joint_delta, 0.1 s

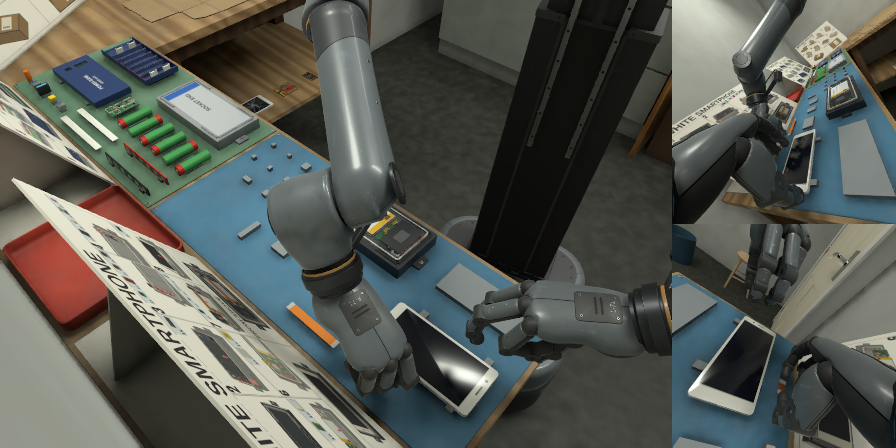R joints 52 28 -61 58 86 -43 -40, 657 -72 24, 0 0 -100, 44 90 0, 7, tips 17 29 107, 25 61 109, 6 44 72, -13 41 64. L joints 86 40 -124 69 -146 -34 -124, 578 57 80, 9 -33 -94, -25 91 -34, 60, tips 17 -8 124, 27 -84 125, 6 -85 124, -13 -41 67. Torso joints 752. Camera 934 34 604, -58 -33 -74, -49 87 -1

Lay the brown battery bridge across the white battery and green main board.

R495571481615481501573499t500501500i500499499m500500501r500500501 L499499500499500500499501t500501500i500500500m500500500r500500500 T501
